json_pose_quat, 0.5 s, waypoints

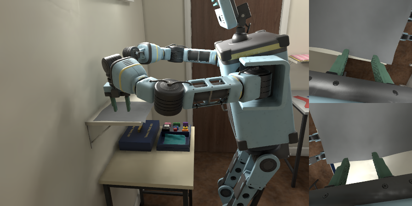R 557 -18 385, -1 15 -99, 100 0 -1, 51. L 559 196 385, -1 -14 -99, -100 1 1, 51. Base. Camera 230 1091 751, 18 -92 -35, -98 -17 -8
{"right": {"position": [0.557, -0.018, 0.385], "rotation": [0.059, -0.705, -0.705, -0.050], "gripper": 0.051}, "left": {"position": [0.559, 0.196, 0.385], "rotation": [0.053, 0.703, -0.708, 0.046], "gripper": 0.051}, "base": [0.000, 0.000, 0.000]}

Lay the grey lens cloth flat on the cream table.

{"right": {"position": [0.575, -0.018, 0.357], "rotation": [0.056, -0.706, -0.704, -0.053]}, "left": {"position": [0.577, 0.195, 0.357], "rotation": [0.050, 0.703, -0.708, 0.048]}}
